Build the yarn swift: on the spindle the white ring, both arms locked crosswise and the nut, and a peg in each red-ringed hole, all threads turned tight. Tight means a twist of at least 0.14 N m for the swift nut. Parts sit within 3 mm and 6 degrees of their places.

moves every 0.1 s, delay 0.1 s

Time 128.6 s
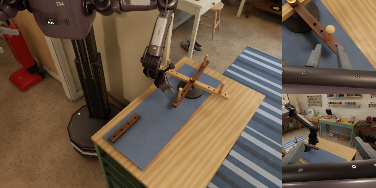C548 R376622427599507491491494401110e286663491 L542728463558581509515500401033e529622506

hold
hold
hold
hold
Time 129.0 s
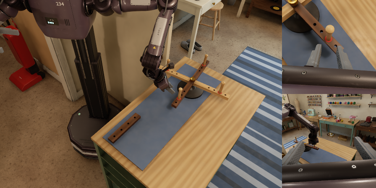C548 R376622427599507491491495401110e286663491 L542728463558581509515500401033e529622506

hold
hold
hold
hold
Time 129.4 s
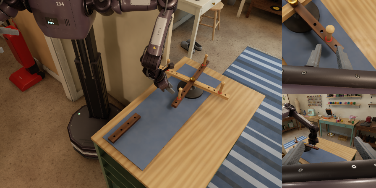C548 R376622427599507491491494401110e286663491 L542728463558581509515500401033e529622506

hold
hold
hold
hold
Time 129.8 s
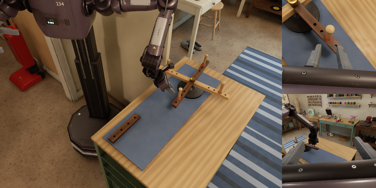C548 R376622427599507491491494401110e286663491 L542728463558581509515500401033e529622506

done
